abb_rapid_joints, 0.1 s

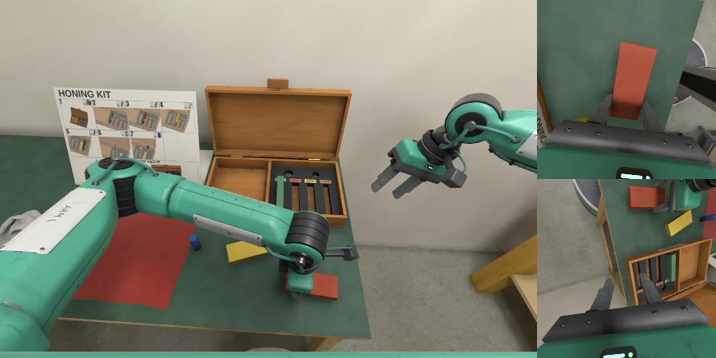R joints 84 69 -86 119 -81 73 -128, 493 -273 991, 2 35 -94, 5 94 35, 49. L joints 69 8 -99 115 -114 88 10, 343 -69 836, 0 0 -100, -99 16 0, 50. Torso joints 648. Base. Head 0 48. Camera 134 -2 1436, 66 0 -75, 0 -100 0
T_ROB_R: MoveAbsJ [83.9,68.7,-85.8,119.2,-80.6,73.4,-128.2], vmax, fine, tool0;
T_ROB_R: g_MoveTo 48.7;
T_ROB_L: MoveAbsJ [69.0,8.5,-98.7,115.4,-114.0,88.4,9.8], vmax, fine, tool0;
T_ROB_L: g_MoveTo 49.6;
Set_torso [647.6];
Set_base [0.0,0.0,0.0];
Set_head [0.0,48.5];

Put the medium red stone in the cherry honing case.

T_ROB_R: MoveAbsJ [83.9,68.6,-85.8,119.2,-80.6,73.4,-128.2], vmax, fine, tool0;
T_ROB_L: MoveAbsJ [72.4,10.2,-96.0,118.2,-112.8,87.6,4.3], vmax, fine, tool0;
T_ROB_L: g_MoveTo 40.5;
